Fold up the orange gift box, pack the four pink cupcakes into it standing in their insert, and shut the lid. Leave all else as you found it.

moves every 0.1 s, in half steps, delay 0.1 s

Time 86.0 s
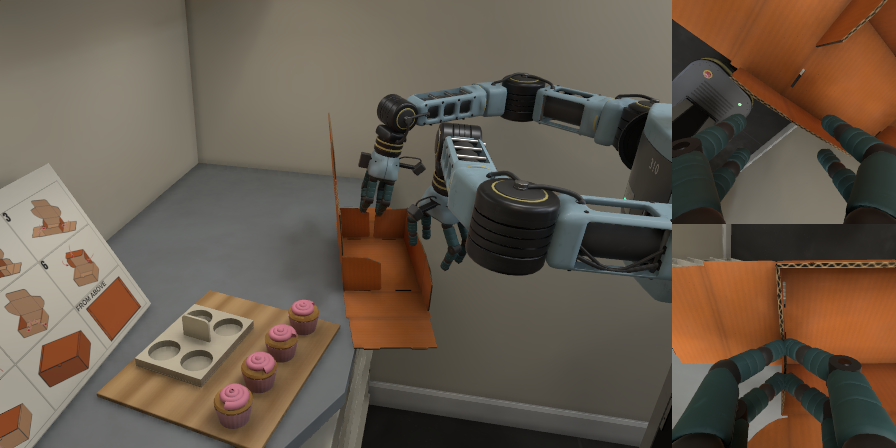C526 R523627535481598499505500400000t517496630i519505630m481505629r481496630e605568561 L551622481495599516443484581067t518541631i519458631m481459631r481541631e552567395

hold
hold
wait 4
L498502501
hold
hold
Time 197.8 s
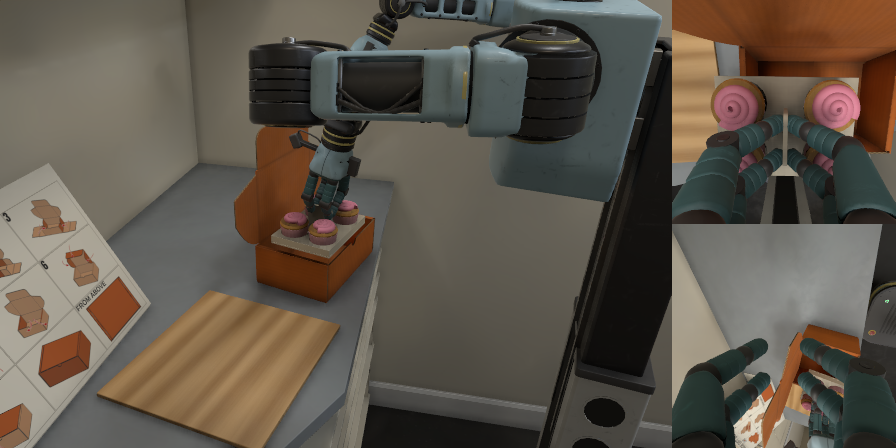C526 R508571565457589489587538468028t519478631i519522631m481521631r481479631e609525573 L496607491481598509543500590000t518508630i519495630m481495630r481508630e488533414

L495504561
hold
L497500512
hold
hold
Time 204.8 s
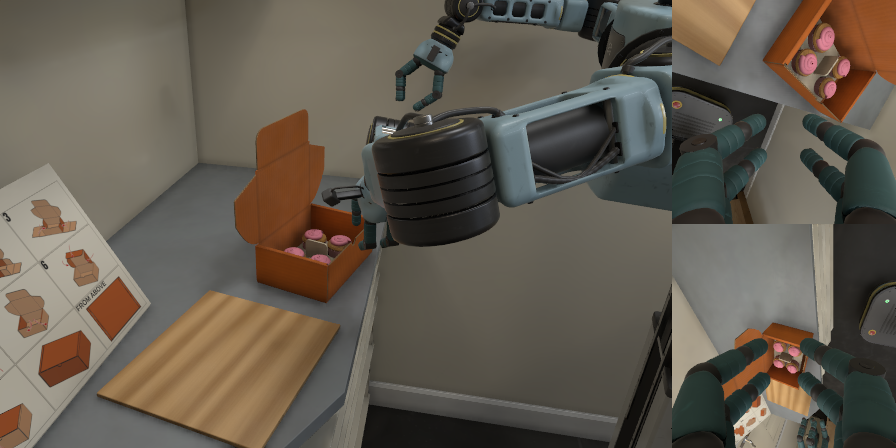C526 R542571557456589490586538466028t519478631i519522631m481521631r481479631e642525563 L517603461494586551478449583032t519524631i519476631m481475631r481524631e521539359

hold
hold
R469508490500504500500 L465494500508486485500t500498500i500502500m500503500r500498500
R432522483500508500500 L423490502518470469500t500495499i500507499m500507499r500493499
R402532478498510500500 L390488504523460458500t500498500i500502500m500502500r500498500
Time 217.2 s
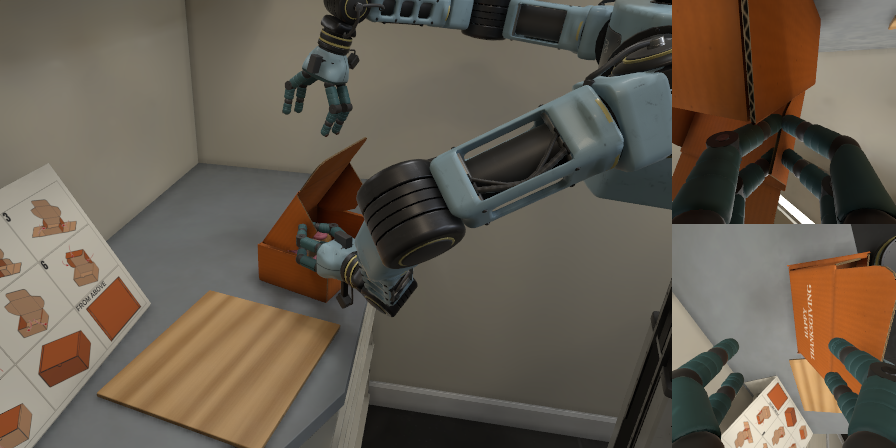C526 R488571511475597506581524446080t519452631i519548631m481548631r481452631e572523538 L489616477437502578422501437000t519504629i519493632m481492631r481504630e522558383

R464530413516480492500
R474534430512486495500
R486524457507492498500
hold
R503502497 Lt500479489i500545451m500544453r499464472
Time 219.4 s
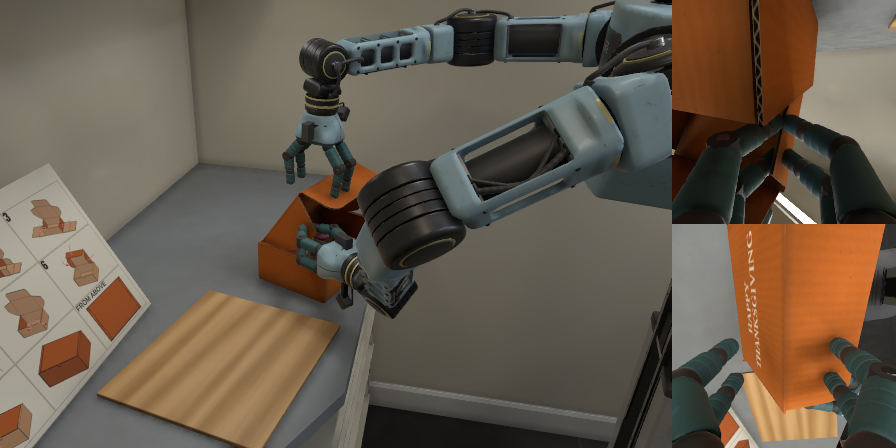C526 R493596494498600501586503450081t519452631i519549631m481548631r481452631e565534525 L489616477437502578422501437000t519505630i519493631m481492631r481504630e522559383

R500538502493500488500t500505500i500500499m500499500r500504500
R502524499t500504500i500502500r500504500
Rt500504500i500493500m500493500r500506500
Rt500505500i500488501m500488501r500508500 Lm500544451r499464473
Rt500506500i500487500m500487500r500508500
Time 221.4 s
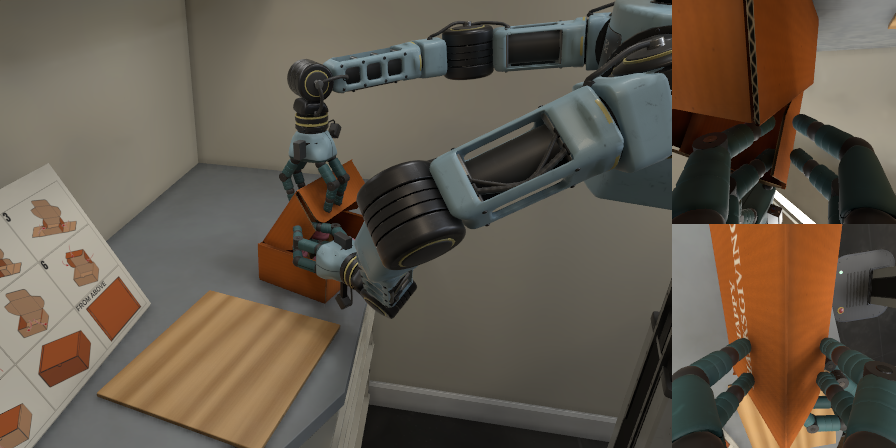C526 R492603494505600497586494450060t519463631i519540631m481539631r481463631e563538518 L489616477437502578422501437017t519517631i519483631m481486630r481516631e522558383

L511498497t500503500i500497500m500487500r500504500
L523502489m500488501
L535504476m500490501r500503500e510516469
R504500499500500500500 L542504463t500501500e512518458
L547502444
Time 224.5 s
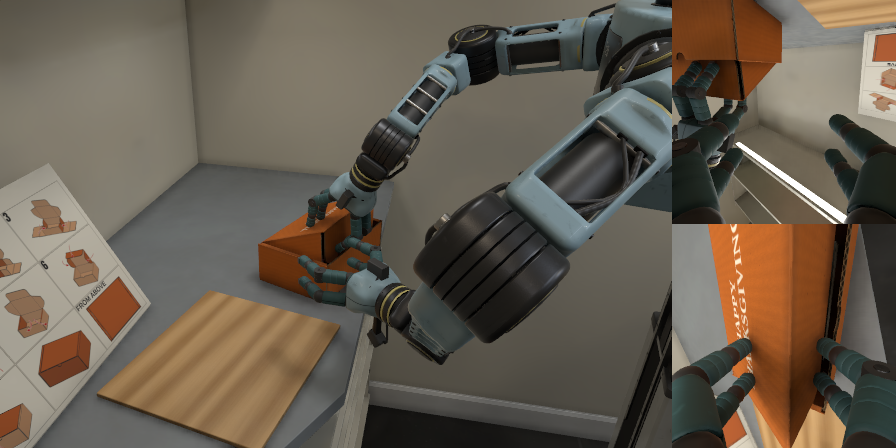C526 R500618489459588525576548456057t519464631i519537631m481536631r481464631e569541530 L501608442437502578422501437081t519548631i519451631m481451631r481549631e532552347

R506504499503498505500t500496500i500504500m500504500r500496500
R506504499502500507500t500496500i500504500m500504500r500496500
R508506500501500504500i500504500
R511510497492500490500i500505500m500504500
R511512497485500476500i500506500m500505500
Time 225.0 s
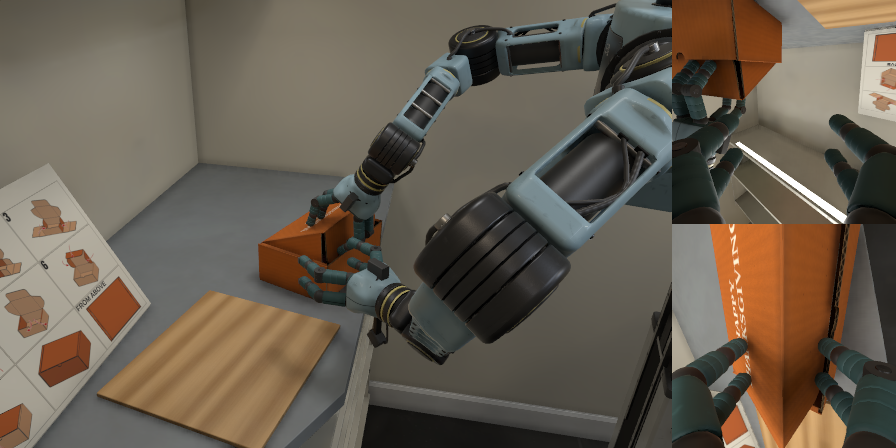C526 R501618489455586526574552457063t519459631i519538631m481538631r481459631e569541531 L501608442437501578422501437081t519548631i519451631m481451631r481549631e532552347

R514516495478500464500i500508500m500507500
R514518495477500461500i500509500m500508500
R514524495477500461500i500510500
R512530495479500468500t500502500i500511500m500509500r500502500
R511532497485500478500i500512500
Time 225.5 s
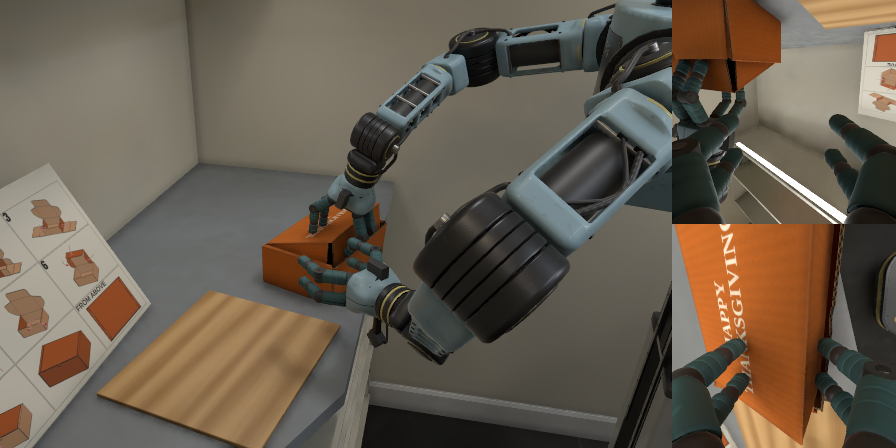C526 R504621488475596515583529452064t519458631i519538631m481538631r481457631e569542530 L501608442437502578422501437081t519548631i519451631m481451631r481549631e532552347

R509532496i500514500m500512500
R509530496i500517500m500514500
R509526496499500498500t500498501i500523500m500520500r500498501
R509516498t500494501i500529498m500526499r500494501 L500500502
R507502498t500493501i500532498m500529499r500493501
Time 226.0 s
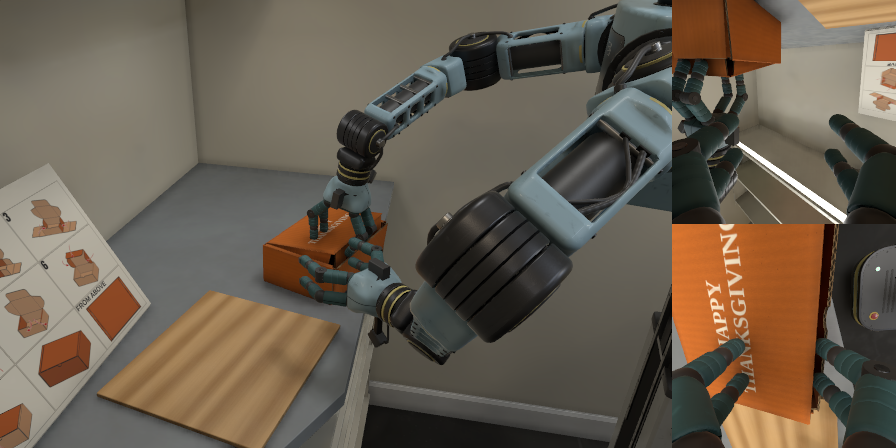C526 R504622488485598509585518451061t519457631i519534630m481535630r481457631e569544529 L501608442437501578422501437081t519548631i519451631m481451631r481549631e532552347

R506486499t500493500i500531496m500528497r500493500
R506470499i500524495m500520497r500494500
R512454501t500500499i500513496m500510498r500498500
R519446505i500496501m500494501r500501500
R535444509t500502500i500484503m500486502
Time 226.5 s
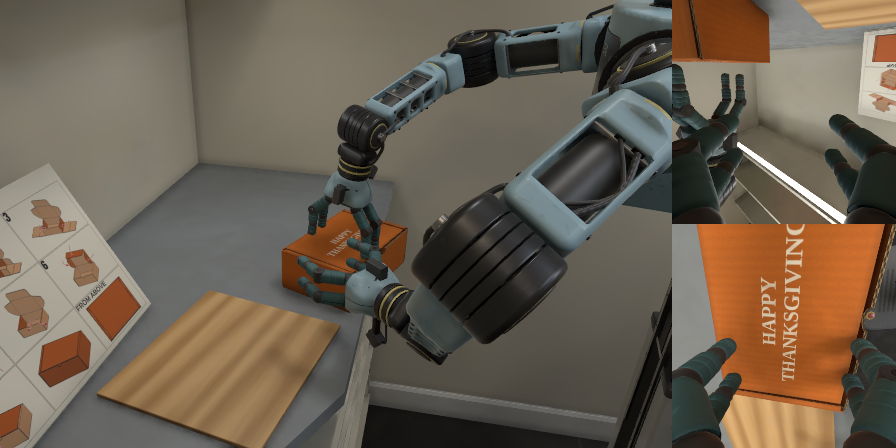C526 R505618487485599509585517451102t519450631i519568628m481565629r481449631e569542531 L501609442437502578422501437081t519548631i519451631m481451631r481549631e532552347

R548442514i500482503m500485502r500502500
R568440519i500487502m500490501e534460554
R581436522
R597434526
R601434525
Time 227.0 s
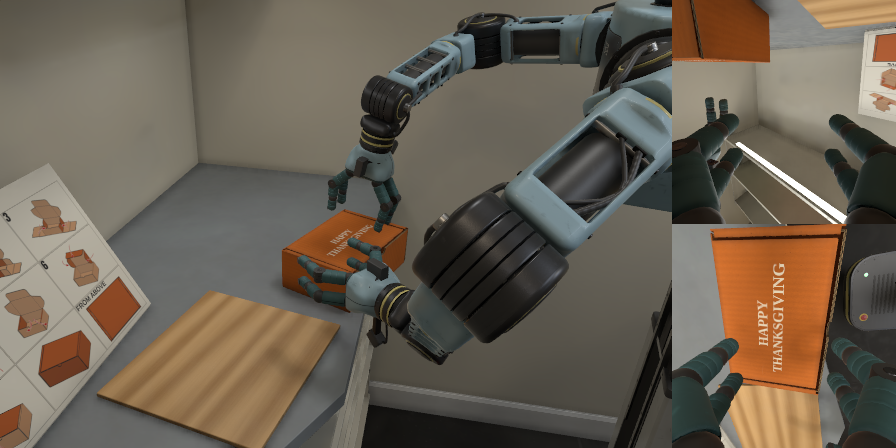C526 R515606490484598509585518451083t519451631i519550631m481550631r481451631e575535541 L501608442437502578422501437081t519548631i519451631m481451631r481549631e532552347

R575452520
R543474510
R516492504
hold
hold
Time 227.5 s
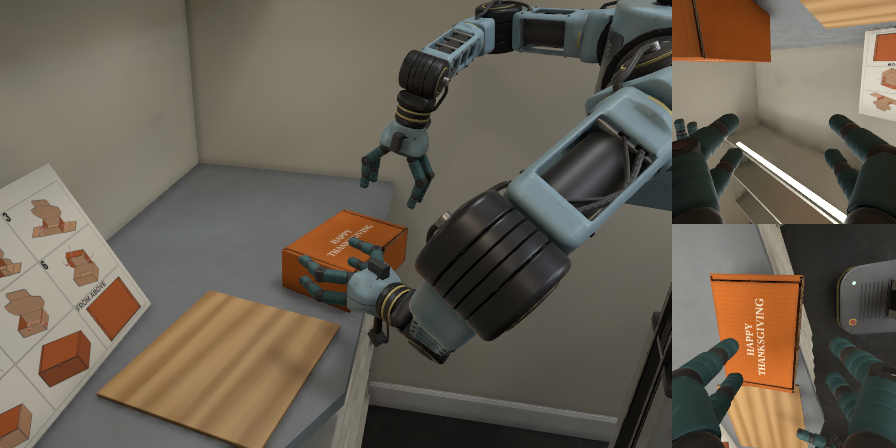C526 R529597494484598508585518451082t519451631i519549631m481550631r481451631e583530549 L501608443437502578422501437081t519548631i519451631m481451631r481549631e532552347

hold
hold
hold
hold
hold
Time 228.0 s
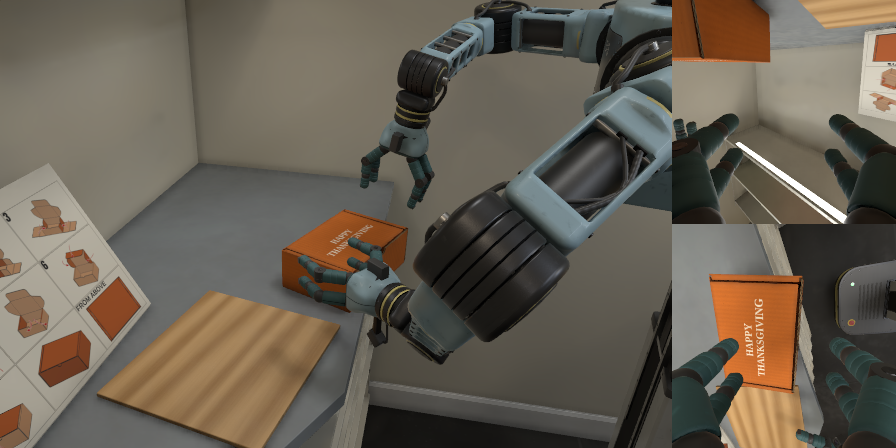C526 R529597494485599509585517451082t519451631i519549631m481550631r481451631e583530549 L501608442437502578422501437081t519548631i519451631m481451631r481549631e532552347

R527534482504502507500
R550566463509502515500
R566588448512504519500
R566590448513504522500m500499500
R557588454513504522500
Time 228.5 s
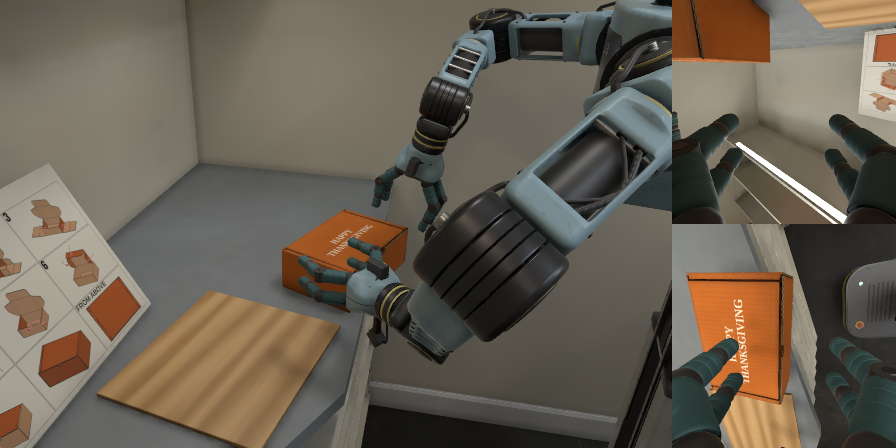C526 R537610487476596515582528451081t519452631i519549631m481549631r481451631e580537546 L501608442437502578422501437081t519548631i519451631m481451631r481549631e532552347

R546586464513504522500e475554461
R533582473511502521500e478550462
R522578485510502519500
R512578495
R502576500
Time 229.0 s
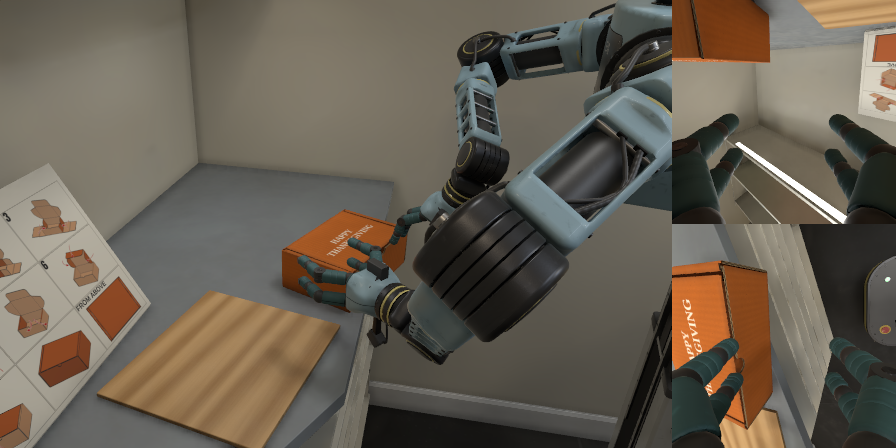C526 R543626482464590523576543452081t519452631i519549631m481549631r481451631e577546539 L501609442437502578422501437081t519548631i519451631m481451631r481549631e532552347

R497570505
R492560508
R489544510
R487530511
R484516515
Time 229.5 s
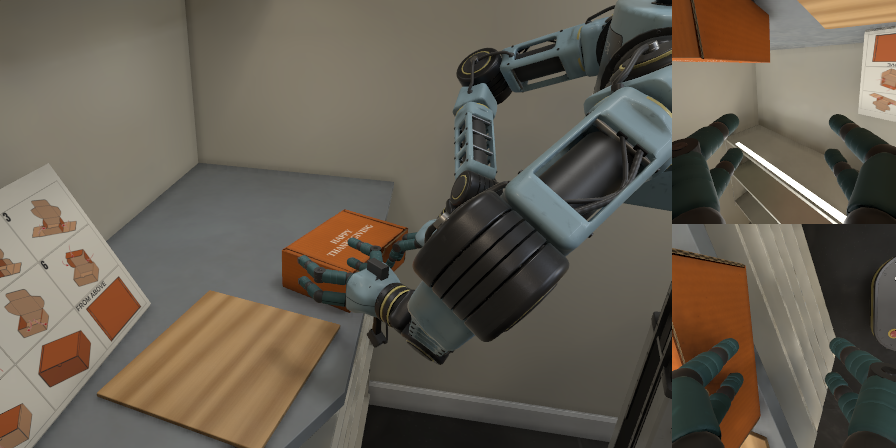C526 R541639483463590524576544452081t519452631i519549631m481549631r481451631e577554536 L501608442437502578422501437081t519548631i519451631m481451631r481549631e532552347

R479508518
R479502520500498502500e497488505
R476500521500496500500
R476500523500494500500
R476500523500494500500
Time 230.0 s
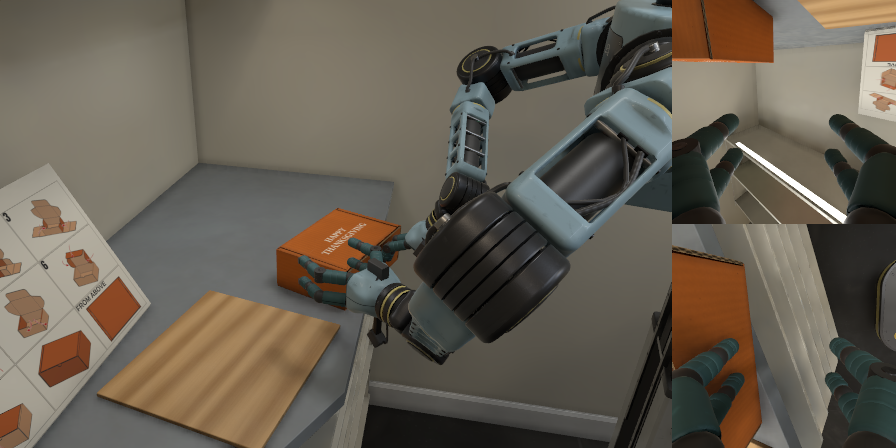C526 R537641487463590523577544453081t519452631i519549631m481549631r481452631e577552537 L501608442437502578422501437081t519548631i519451631m481451631r481549631e532552347

R475500525500494500500
R475498527500494500500r500498500
R472498528
R472498530500496500500r500498499
R472500532500496502500
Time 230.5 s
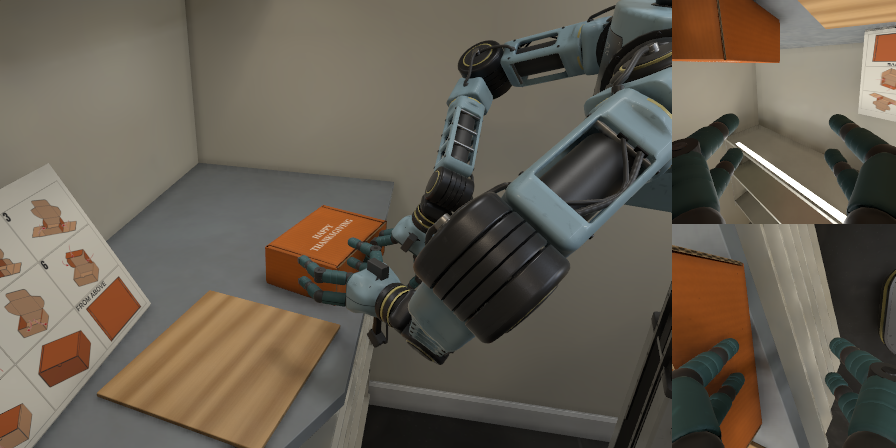C526 R531641492462590522579544456081t519452631i519549631m481549631r481452631e578550539 L501608442437502578422501437081t519548631i519451631m481451631r481549631e532552347

R476498529500494502500r500497499
R494492515
R515482499500498500500
R528468488499500498500e502478511
R532456485496500493500r500500501
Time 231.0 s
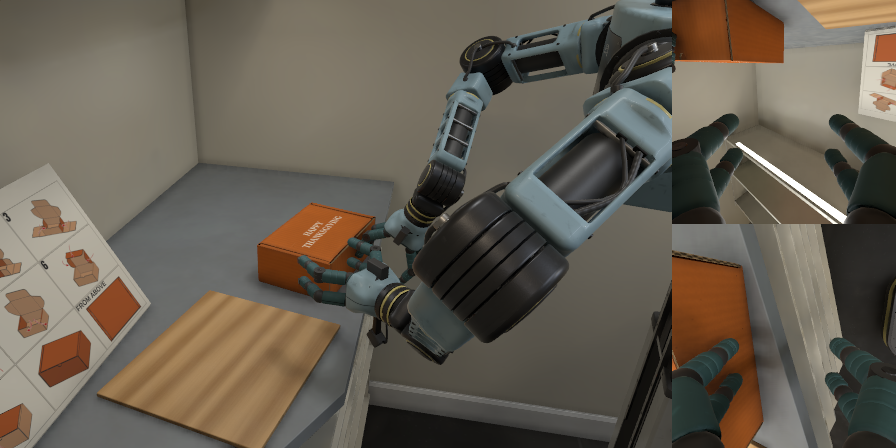C526 R529638495461590520580544458081t519452631i519549631m481549631r481450630e579547542 L501608442437502578422501437081t519548631i519451631m481451631r481549631e532552347

R530436485495500488500r500501501
R528416486493500486500
R526392486492500484500r500501500
R523384489492500484500e511434523
R516410492
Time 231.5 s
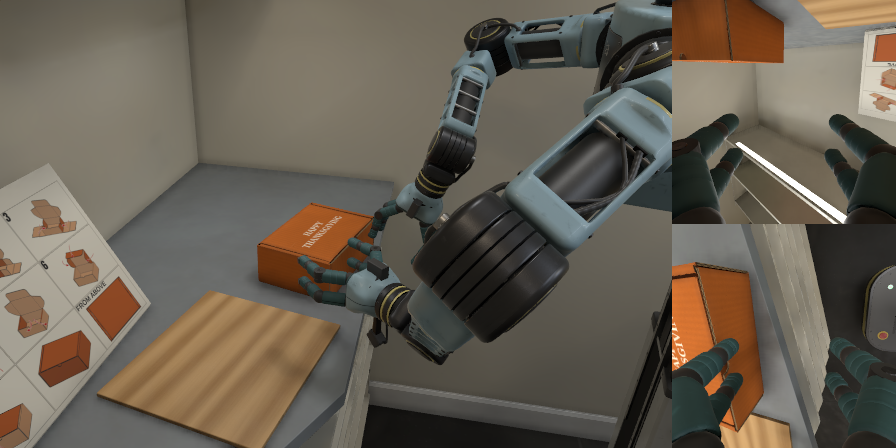C526 R534623492469594516583535457081t519452631i519549631m481549631r481451631e581540546 L501609442437501578422501437081t519548631i519451631m481451631r481549631e532552347

hold
R505482497
hold
hold
hold
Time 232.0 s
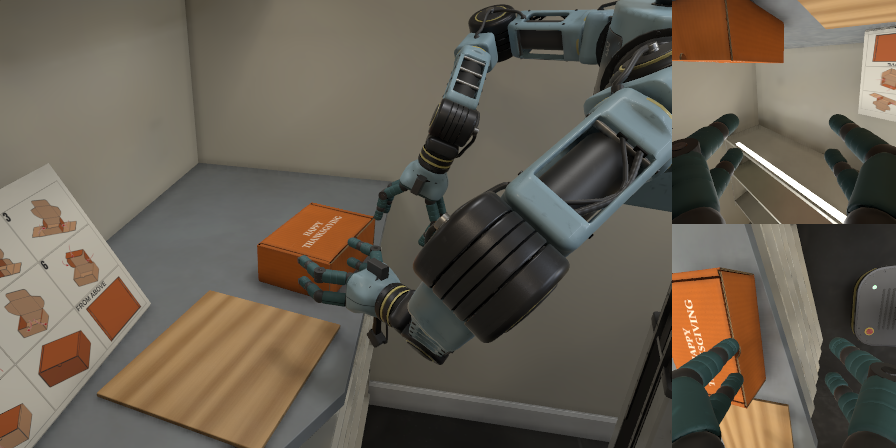C526 R536614491472595515584531456081t519452631i519549631m481549631r481451631e581533548 L501609442437502578422501437081t519548631i519451631m481451631r481549631e532552347

hold
hold
hold
hold
hold
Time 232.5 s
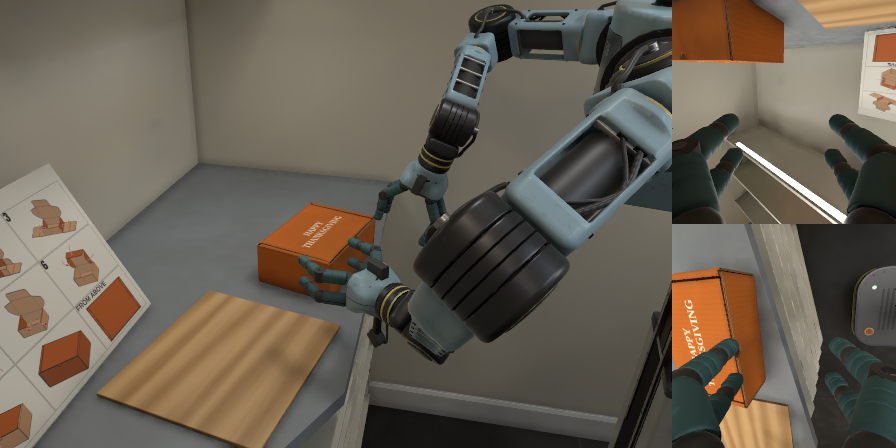C526 R536614491472595515584531456081t519452631i519549631m481549631r481451631e581533548 L501608442437502578422501437081t519548631i519451631m481451631r481549631e532552347

hold
hold
hold
hold
hold
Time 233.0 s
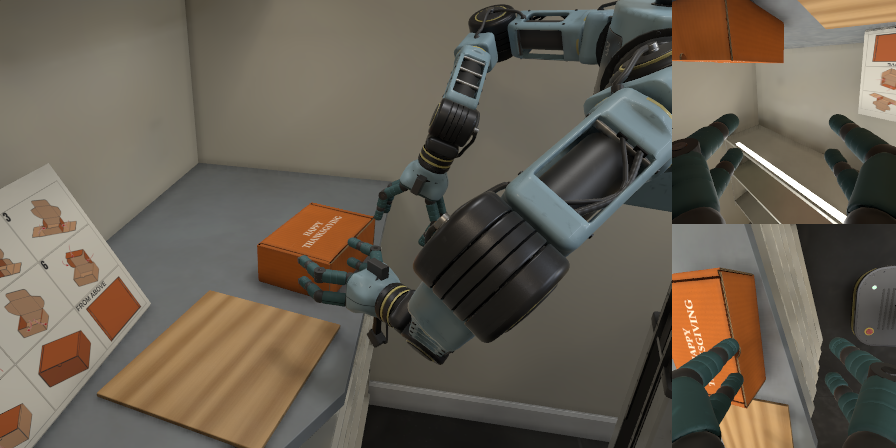C526 R536614491472595515584531456081t519452631i519549631m481549631r481451631e581533548 L501609442437502578422501437081t519548631i519451631m481451631r481549631e532552347

done
